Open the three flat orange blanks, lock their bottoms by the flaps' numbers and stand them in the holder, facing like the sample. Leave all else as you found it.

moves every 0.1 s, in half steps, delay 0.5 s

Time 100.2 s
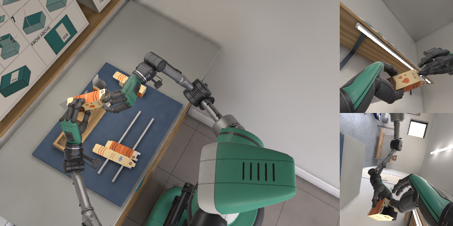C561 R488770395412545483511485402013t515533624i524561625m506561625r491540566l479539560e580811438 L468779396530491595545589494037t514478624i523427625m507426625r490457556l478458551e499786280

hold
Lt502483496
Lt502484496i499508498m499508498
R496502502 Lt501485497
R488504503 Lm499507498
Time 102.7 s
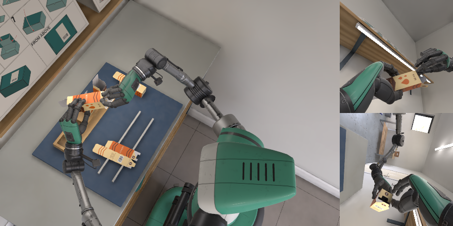C561 R486768399411545491504488401014t513532624i524561625m506561625r491540566l479539560e580808439 L468780396531491595545589494037t511478624i524428625m507425626r490457556l478458551e499786280

R511532511 Lt502480496
R495520514t499500500 Lt500481495
R485502513t499500500 Lt500482496
R483488504 Lt499483496
R484478500
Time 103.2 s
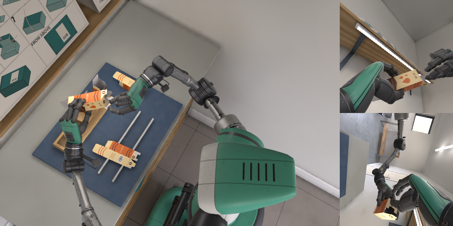C561 R494775396411545491504488401014t516532625i524561625m506561625r491540566l479539560e588814442 L469779396531491595545589494037t518478624i524427625m506426625r490457556l478458551e499786280

R484478500
R484486502 Lt498483496m500508498
R484492500t497499500 Lt497483496i499510498
R496486498
R515474495t496499499 Lt497484496
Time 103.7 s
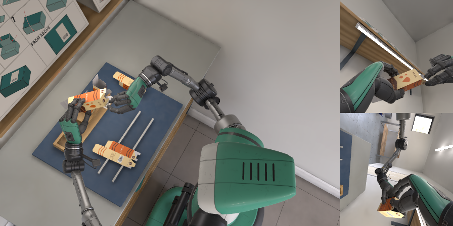C561 R492776398411545490505488401014t516533625i524561625m506561625r491540566l479539560e587815441 L468779396530491595545589494037t518478624i524426625m506426625r490457556l478458551e499786280

R531462493496490502500t495499499
R537458494488478503500t494499499
R529470495488478501500t498500500
R512488497t501500501
hold
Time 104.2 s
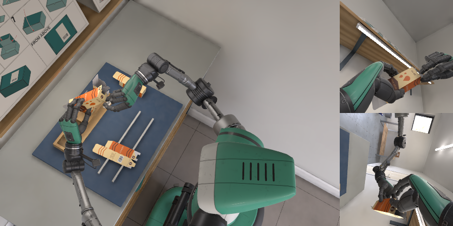C561 R489772398412546491504488401014t518533625i524561625m506561625r491540566l479539560e583812440 L468779396530490595546589495037t518477624i523425625m506428625r490457556l478458551e499786280

hold
hold
R500498502t501500500i500501501m500501500 Lt501485497i499509499m500506499
R499500506500502500500t501494500i500507501m500506500
R499500510500504498500t501488500i500512500m500512500
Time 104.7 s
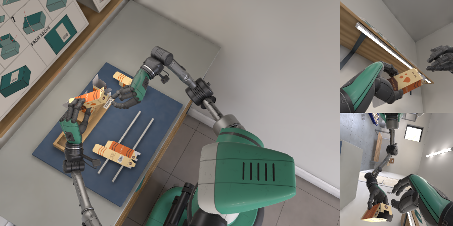C561 R495765397413544477517482403014t514532624i524561625m506561625r491540566l479539560e582811439 L468780396530491595545589494036t514478624i524426625m506428625r490457556l478458551e499786280

R501500512500504496500t500484500i500516500m500516500e511494507 Lt502486497i499508498m500506498
R501500514498506496500t500483500i500516500m500517500 Lt502487497
R498502516498508496500i500511500 Li500507499m500505499
R498500518498508496500 Lm500505499
R498500520498508496500 Lt502485497i499508499
R500500518500506496500 Lm500506498
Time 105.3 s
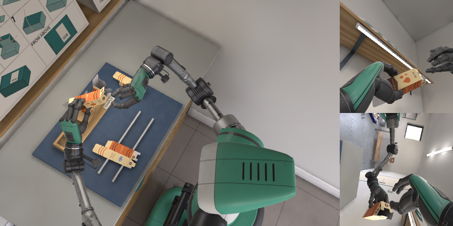C561 R495765398413544479515482403032t515524625i524570626m506570626r491540566l479539560e582811440 L468779396530491595545589494036t514478624i524426626m506427625r490457556l478458551e499786280

R501500514500506496500 Lt503486497
R499500508
R497500506
R494504501500502500500
R486508499
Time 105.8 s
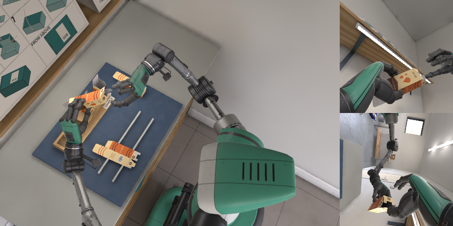C561 R495766403414548484507480402060t515509625i524584626m506584625r491540566l479539560e584809441 L469779396530491595545589494036t514478624i524426626m506427625r490457556l478458551e499786280

R478512496
R471514493
R469518493
R468518495
R472516495
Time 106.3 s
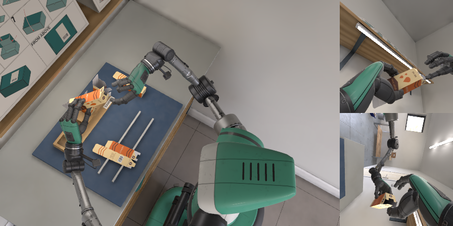C561 R493767405414549486504480402060t515509625i524584626m506584625r491540566l479539560e584809441 L469779396530491595545589494037t515478624i524426626m507428625r490457556l478458551e499786280

R476512496
R484508496
R488506499500500500500
hold
hold
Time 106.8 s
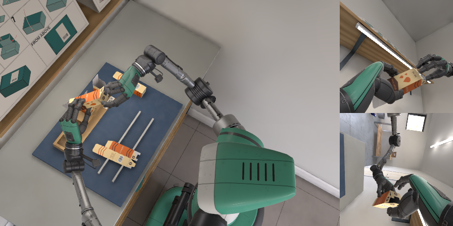C561 R486771404414549486505480402060t515509625i524584626m506584625r491540566l479539560e581810439 L468779396530491595545589494037t515478624i524426626m507428625r490457556l478458551e499786280

hold
hold
hold
R500498500498500498500t500505500i500495500m500494500
R500498502498498496500t500510500i500490500m500489500
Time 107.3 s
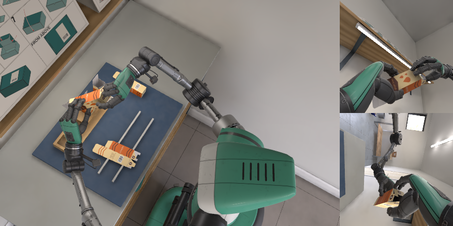C561 R483773403414549486505480402060t515509625i524584626m506584625r491540566l479539560e579810438 L468779396530491595545589494037t515478624i524426626m507428625r490457556l478458551e499786280

Rt500511500i500489500m500489500
Rt500502499i500499499m500499499r500500499
Rt500506499i500497499m500497499r500500498l500500498
Rt501510498i499496499m500494498r500500497
Rt501511499r500500497l500500497
Ri500496500m500493499r500500497
Rt500510499i500496500m499492499r499500497l501500498
Rt500511498m499491498r499500497l501500498
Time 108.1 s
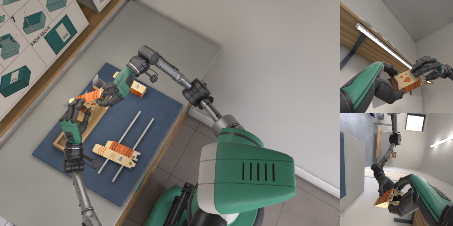C561 R483773403415551485505479402043t515517624i524575625m506576625r491540566l479539560e578810438 L468779396530491595545589494037t515478624i524426626m507428625r490457556l478458551e499786280

Ri500496499r500500497l500500498
Rt501511498m500492498l500500498
Rt501510498i500497499m500493498r500501497l500500498 Lt501489498i500506499m500504499
Rl500501498 Lt500496500i500502500m500501500
Rl500501498 Lt500501500i500499500m500499500
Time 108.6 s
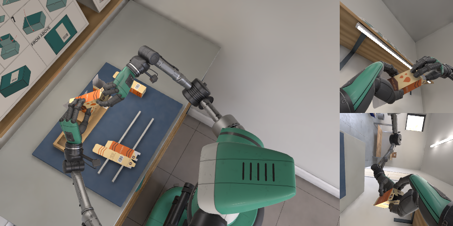C561 R483773403415551485505479402038t515520624i523571625m506575625r490540561l479540556e578810438 L468779396531491595545589494037t515478624i524426626m506428625r490457556l478458551e499786280

Rt501511498m500492498r500501499 Lt500501500i500499500m500499500
Rl500501499 Lt500502500i500498500m500498500
Rr500501499 Lt500502500i500498500m500498500
Rt501512498i499496500r499501499 Lt500506500i500495500m500495500r500501501l500501501
Rm500494499r499502499 Lt500506500m500494500r500503503l500500503
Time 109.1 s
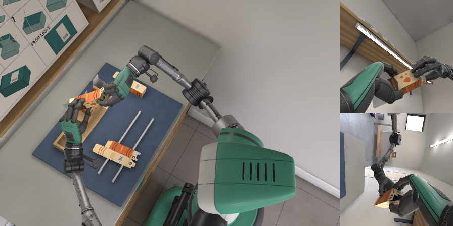C561 R483773403415551485505479402038t515520624i524571625m506574625r490541557l479540552e578810438 L468779396531491595545589494038t515479624i524425626m507427625r490457556l478458551e499786280

Lr500502506l501502505
Ll500501503
Rt501510498 Lr500500503l501502503
Rt500509499m500495499 Lr500500502l501501503
Rt500508499i500496499 Lr500500502
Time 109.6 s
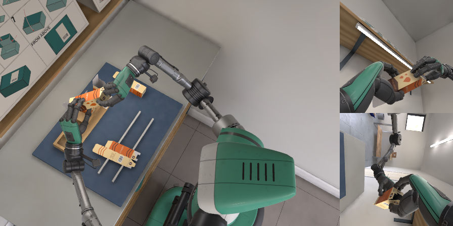C561 R483773403415551485505479402038t515520624i524572625m507573625r490542556l478541551e578810438 L469779396530491595545589494045t515483624i524422626m507424625r490458556l478458551e499786280

Lr500500502l500500502
Rt500508499m500496499 Lr500500502
Rt500507499i500497500r500500501 Lr500500502l500500501
hold
Rl501500501
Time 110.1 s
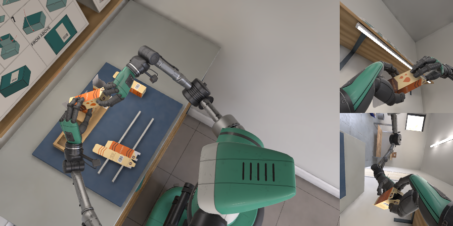C561 R483773403415551485505479402038t515520624i523572626m507573626r490543556l478542551e578810438 L468779396530491595545589494053t515487624i524419626m507419625r490460563l479461557e499786280

Ri499497499
Rt500506499m499497499r500499501
Rl500499501 L502500500500500496500
Rt501507499 L502502502503502490500
Rt501510498i500496499m500495498 L504502504503502486500
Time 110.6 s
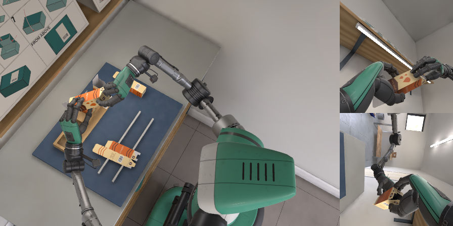C561 R483773403415551485505479402038t515519624i524572626m507573626r490543557l478542551e578810438 L469779396530491595545589494053t515487624i524419626m507419625r490460566l479461560e499786280

Rt501511498r500501499l500501499 L504502504501502486500
Rt500511498i500495499 L502500502501502492500
R502498498t500512498
Rm500494498r500500499
hold
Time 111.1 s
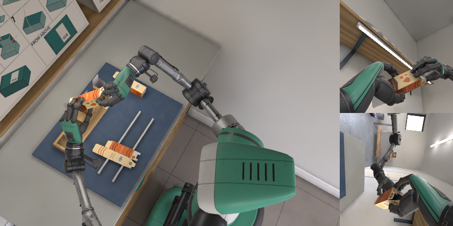C561 R483773403415551485505479402038t515519624i523572625m506573625r490542558l478541553e578810438 L469780396531488594549587495053t515487624i524419626m507419625r490460566l479461560e499787280

hold
L502500500t500498500i500502500m500502500
Lt500495500i500507500m500505500
Li500505500m500505500
Lt500495500i500506500m500505500
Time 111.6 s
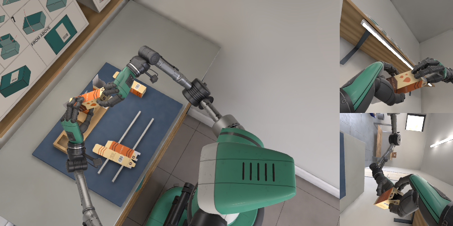C561 R483773403415551485505479402038t515520624i524572625m506573625r490543557l478542552e578810438 L469780397531486594553585495053t515487624i524419626m507419625r490460566l479461560e499787280

Lt500496500i500505500m500505500
Lt500496500i500502500m500505500
Lt500498499i500503499m500501499
Lt500490498i499507498m500504498r500499498l500500498
Lt501482497i499510498m499507498r500500497l501500497
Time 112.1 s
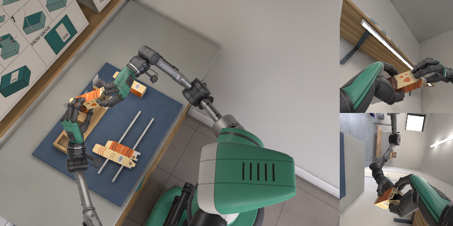C561 R483773403415551485505479402037t515520624i524572625m506573625r490543556l478542551e578810438 L469780397531486594553585495043t515482624i524425626m507425625r490460566l479461560e499787280

Lt501480496i499511498m499508498r500500497
Lt501480496i499512498m500509498r500500497l501499497
Lr500500497
Rt501509498i499496499m500496499 Lt501482496r500500497l500500498
Rt500503500i500499500m500499500 Lt501483496i499511498m499508498r500500497l500500498
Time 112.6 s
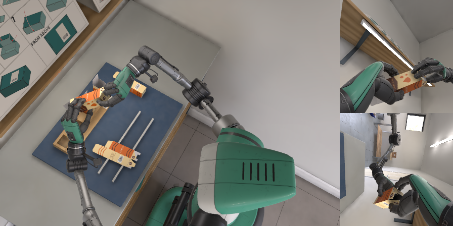C561 R483773403415551485505479402037t515520624i524572625m506573625r490543556l478542551e578810438 L469780397531486594553585495038t515481624i524427625m507428625r490460565l478461558e499787280

Rt500499500i500501500m500501500 Lt501484497i499510498m499507498l500500498
Rt500499500i500501500m500501500 Lt501485497i499509498r500499497l500499498
Rt500498500i500502500m500502500 Lt501486497m500506498l500499498
Rt500498500i500503500m500502500 Lt501487497
Rt500495500i500505500m500505500r500499501l500499501 Li499508499r500499499l500499499
Ri500505500r500498504l501498503 Lt501486497
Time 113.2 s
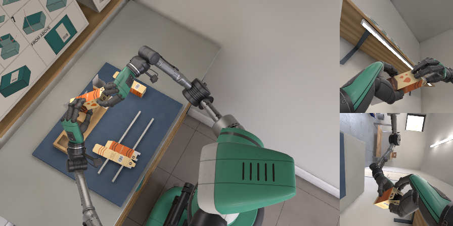C561 R483773403415551485505479402038t515519624i524572625m507573625r490543556l478542551e578810438 L469780397531486594553585495037t515480624i524427626m507428625r490460560l479460554e499787280

Rl500499502 Lt501484497i499508498m500507498r499499499
Rr500497504l501499505 Lr499499499
Rm500501500r500499505 Li499508498
Rl501499504 Lr500499500
Rr500501503l500500502 Lt501483497
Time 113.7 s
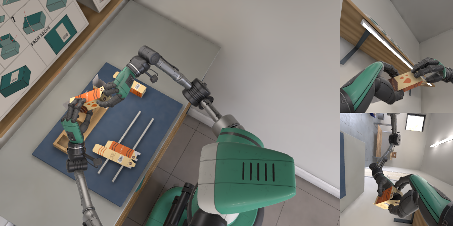C561 R483773403415551485505479402048t514515624i524578625m507578625r490542557l478541552e578810438 L469780397531486594553585495037t515480624i524428626m506428625r490459557l478459551e499787280

Rl500500502
Rr500500501
Rr500500501
hold
R500498500502498500500t501503500i500498500m500497500 Lt501485497
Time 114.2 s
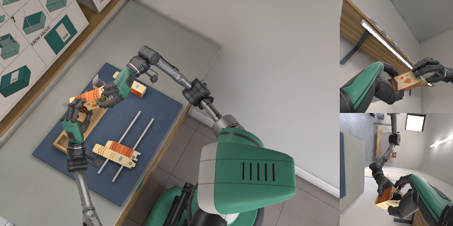C561 R483773403415551485505479402052t514513624i524580625m507580625r490540564l479539558e578810438 L469780397531486594553585495037t515480624i524429625m507428625r490458556l478458551e499787280

R500498498518490500500t501505500i500495500m500495500
R500498498534482499500t500505500m500495500
R500498498528486501500t500505500i500496500m500495500
Rt500504500i500496500m500496500
R500498500502498500500t500499500i500501500m499500500
Rt500503499i499499500m500499499r500500499l500500499 L502498500
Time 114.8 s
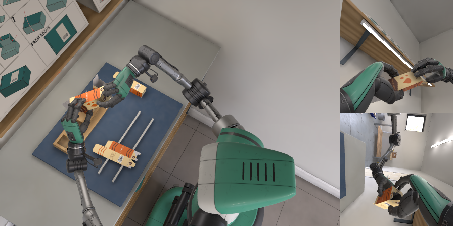C561 R483773403416551485508484402047t515515624i524578625m507578625r490540566l478539560e577808437 L469780397531486594553585495037t515480624i524429625m507428625r490457556l478458551e499787280

Rt500508499i499497500m500497499r500500497l501500497
Rt501511498i499494499m500496499
Rr500500497l501501497
Rt500510498i500493499m500495499r500500497
Rr500500497l500500498
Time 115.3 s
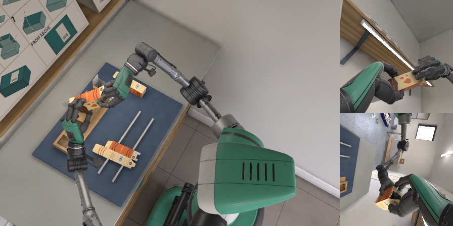C561 R483772403416553485515496401041t515518624i524575625m506573625r490540566l478539560e574804436 L469780397531486594553585495037t515480624i524429625m507428625r490457556l478458551e499787280

Rr500500497l500500498
Rl500500498
Rr500501497l500501498 Lt501488498i499506499m500506499
Lt500495500i500502500m500502500
Lt500501500i500499500m500499500
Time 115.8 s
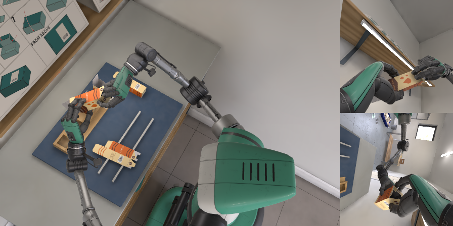C561 R483772403416553485515496401038t515520624i524574625m506572625r490540561l479540556e574804436 L469780397531486594553585495037t515480624i524429625m507428625r490457556l478458551e499787280

Rr500501499l500501498 Lt500501500i500499500
Lt500501500i500498500m500498500
Lt500502500i500498500m500498500
Rt501511499r499501499 Lt500504500i500496500m500496500
hold
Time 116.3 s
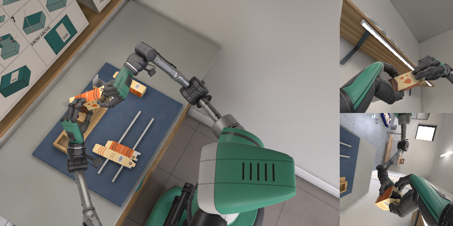C561 R483772403416553485515496401038t515520624i524574625m507572625r490541557l479541553e574804436 L469780397531486594553585495039t515481625i524428626m507427626r490457556l478458551e499787280

Lt500501500i500497500r500501502l500501502
Lr500503504l500501503
Lr500502506l501503504
Rt502510498i499495499r500501500 Lr500501503l501501505
Rt502509498 Lr500500502
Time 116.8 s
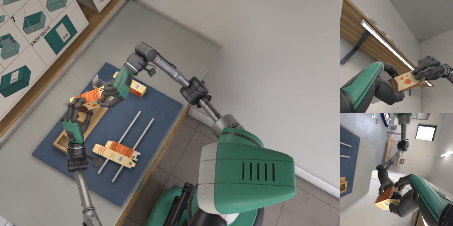C561 R483772403416553485515496401038t515520624i524574625m507572625r490542556l478542551e574804436 L469780397531486594553585495048t515485625i524423626m507422625r490457556l478458551e499787280

Lr500500502l500499503
Rt500510498 Ll500500502
Rt500511498 Lr500500502
Lr500500502
Lr500500502
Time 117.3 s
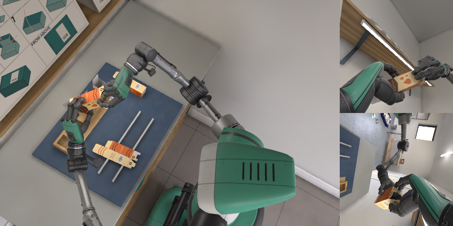C561 R483772403416553485515496401038t516520624i524573625m507572625r490543556l478542551e574804436 L469780397531486594553585495048t515485625i524422626m507422625r490460562l479461557e499787280

Ll501500501
L504502498505496494500
L506506497507494491500
L506506497
L502502498502498498500
hold
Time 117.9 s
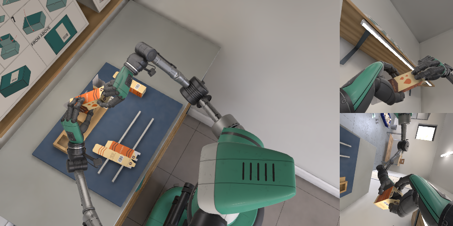C561 R483772403416553485515496401038t516520624i524573625m507572625r490543556l478542551e574804436 L469780397531486594553585495048t515485625i524422626m507422625r490460565l478461559e499787280

hold
Lt500497500i500503500m500503500
L502498500t500495500i500505500m500505500
Lt500495500i500505500m500505500
Lt500495500i500505500m500505500
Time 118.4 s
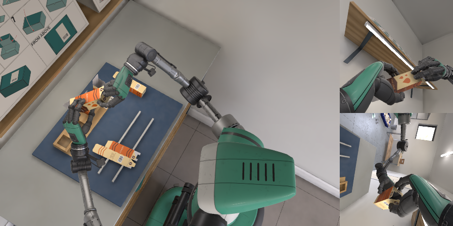C561 R483772403416553485515496401038t516520624i524573625m507572625r490543556l478542551e574804436 L470781396528482594556583499048t515485625i524422626m507422625r490460566l479461560e499789279

Li500502499m500502499
Lt501489498i499505499m499505498r500500498l500500498
Lt501481495i499508498m499508497r500500497
Lt502480495i499509498r500500497l501500497
Lt502480495i499511498m500510497r500500497
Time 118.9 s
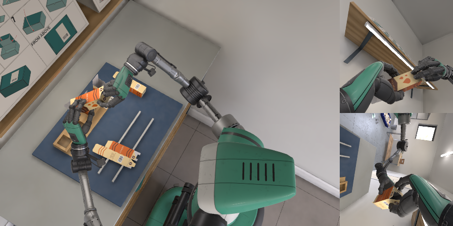C561 R483772403416553485515496401038t516520624i524573625m507572625r490543556l478542551e574804436 L470780396528482594556583499040t515481625i524426626m507426626r490460566l479461560e499789279

Lm500511497r500500497l501500498
R502500500498502500500 Lt501481496r500500497l500500498
R502500500492506497500 Lr500500497l500500498
R502500500488510497500
R500500500490508499500 Lt501483496i499509498m500509498r500499497l500499498
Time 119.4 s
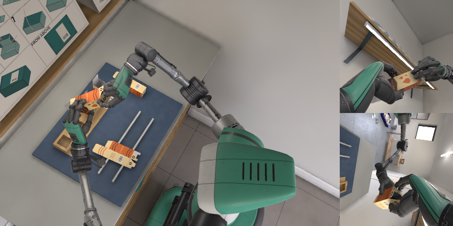C561 R483772403416553485515496401038t515520624i524574625m507572625r490543556l478542551e574804436 L470780397528482594556583499037t515479624i524427625m506427625r490460563l479461557e499789279

Lt501484497m500508498l500499498
Rt500511498m499494498 L500500500502500500500i499508499l500499498
Lt501485497m499507498r500499499
Lt501486497l500499499
Li499508498r499499499l500499499
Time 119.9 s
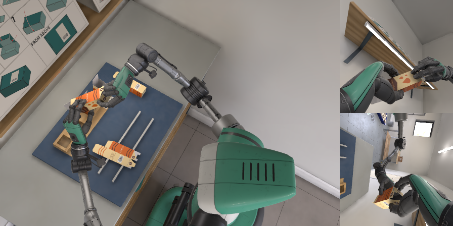C561 R483773403417553486510491401038t515520624i524573625m507573625r490543556l478542551e575805436 L470780397528482594556583499037t515480624i524428625m506428625r490460559l479460554e499789279

Rt501509499i500496500m500495499 Lt500487497i500507498m500506498r499499499
Rt501504500i500498500m500498500 Lt500487498r500498499
Rt500499500i500501500m500501500 Lt501486497i499508499m500507498
Lt501483497i499509499m500508498r500499500
Rt500499500i500502500m500502500
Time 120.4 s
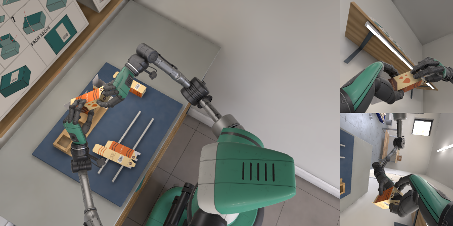C561 R483773403416553486510490401038t514520624i524573625m506572625r490543556l478542551e576806437 L470780397528481594557582500037t515480624i523428626m506428625r490458556l478459551e499789280

Rt500498500i500503500m500502500
Rt500495500i500505500m500505500 Lt501485497i499508498m500507498
Rm500505500r500500503l500499501 Lt500486497i499507498
Ri500503500r500499504l501498505 Lt500487497m500506498
Rt501499500r500498507l500499504 Lt501488498
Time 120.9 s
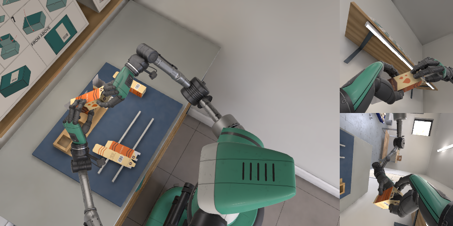C561 R483773403416553486510490401041t514518624i524575625m506574625r490543556l478542551e576806437 L470781397528481594556583500037t515480624i524428626m506427625r490457556l478458551e499789280

Rl500499503 Lt501486497m500507498
R508494501r500500503l501498503 Lt502484497i499508499
R518490504r500500502l501499503 Lt502483497m499508498
R528482505r500500502
R538476506 Lt501484497
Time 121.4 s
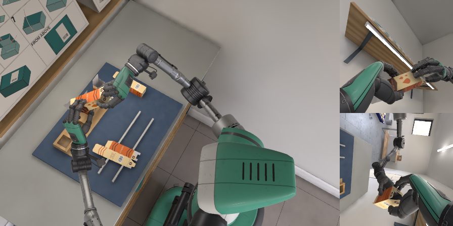C561 R483773403416553486510490401051t514514624i524580625m506580625r490542561l478540555e576806437 L470781397528481594556583500037t514480624i524428625m507428625r490457556l478458551e499789280

R544472506r500499501l500500502e521488514
R542474506e523486514 Lt501486497i500507498m500507498
R530480505 Lt501487497
R514490503 Lm500506498
R504498500 Lt501486497i499507499m500507498
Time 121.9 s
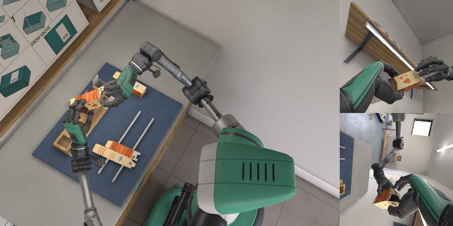C561 R487770404416553486510490401051t515513624i524580625m506580625r490541565l479539558e577806438 L470781397528481594556583500037t515480624i523428626m506427625r490457556l478458551e499789280

Lt501483497i499508499m500508498
Rt500501500 Lt501481496i499509498
R500498498500498498500t500506500i500494500m500494500
R501494494498496498500t500512500i500488500m500488500 Lt501483496i499509498
R501492490496492498500t500512500i500488500m500488500 L500498498t501483497
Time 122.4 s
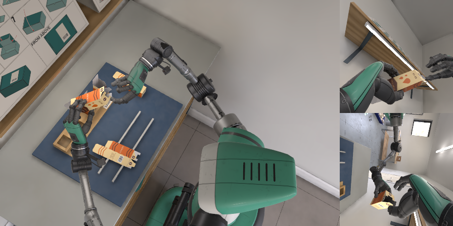C561 R494765405416553486510490401051t515513624i524580625m506580625r490540566l478539560e582804440 L470781397528481594556583500037t515480624i524428625m506428625r490457556l478458551e499789280

R501492486494490497500t500511500i500488500m500488500 Lt502484497i499508499
R501492486494490495500t500509500i500495500m500495500
R501492486494490495500t500503500i500495500m500495500
R503494488494492495500t500501500i500499500m500499500 Lt501485497m500507498
R503494490496494498500t500505498i499496499m500496499r500500499l500501499 Lt501486497i499507498
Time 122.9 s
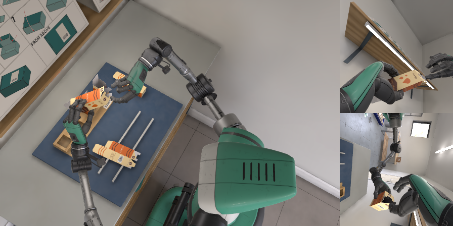C561 R494765404417554483513488402031t515523624i524569625m506569625r490540566l478539560e580803440 L470780397528481594556583500037t514480624i524428625m507427625r490457556l478458551e499789280

R501496492498496498500t500502500i500499500m500499500r500500501l500501500
Rt500505499i500498500m500498499r500500499l501500500 Lt501487498
Rt501509497i499495499m500495498r500500497l501500498 Lt501486498
Rt500499500i500501500m500501500r500501500l501500500 Lt501484497i499508499m499508498
Rr500500501l500500501
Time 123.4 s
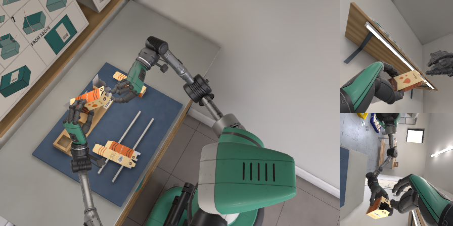C561 R495763400421556474520483403015t515532624i524562625m506562625r490540566l478539559e577802438 L470780396528481594556583500037t515480624i524428625m507427625r490457556l478458551e499789279

Rt499494502i501503501
Lt501485497m500507498
hold
Lt501487497i500506498m500506498
R494504495500504500500 Lt501487498i500506499
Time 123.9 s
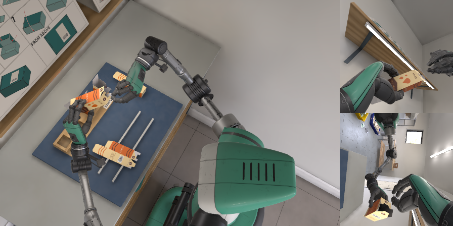C561 R495763400422556473521483404008t516536623i523560625m506559624r490540565l479539559e577802437 L470780396528481594556583500037t515480624i523428625m506428625r490457556l478458551e499789279

R483514490502510498500
R475522489502512498500 Lt501485497i499507499m500507498
R475522491
R481518494
R486512497 Lt501486497
R490506497
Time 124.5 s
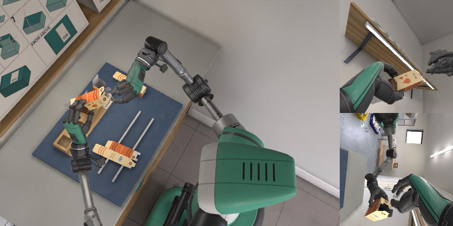C561 R494763400421556474520483403014t515532624i524561626m506561625r490540566l479539560e577802437 L470780396528481594556583500037t515480624i524428625m506428625r490457556l478458551e499789279

R492504497
R494502499
hold
hold
hold
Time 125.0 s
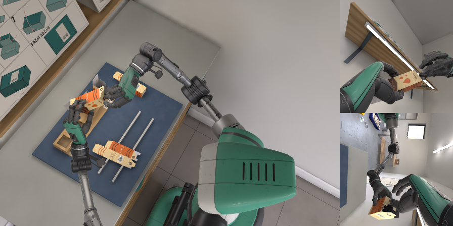C561 R488769398421557479514483402014t515532624i524561626m506561625r490540566l479539560e575804436 L470780397528481594556583500037t515480624i524428625m507428625r490457556l478458551e499789279

hold
R498502498504500502500
R494506497506500503500
R492508497506504503500t500500501
R492508497506506501500
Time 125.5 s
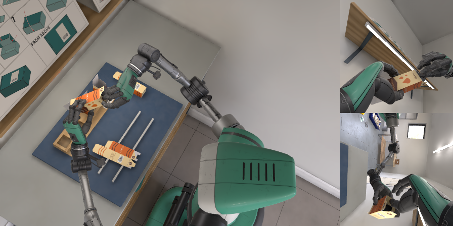C561 R487769398421557479514483402014t515532624i524561626m506561625r490540566l479539560e575804436 L470780396528481594556583500037t514480624i524428625m507428625r490457556l478458551e499789279

R494504497
hold
hold
hold
Rt501500499
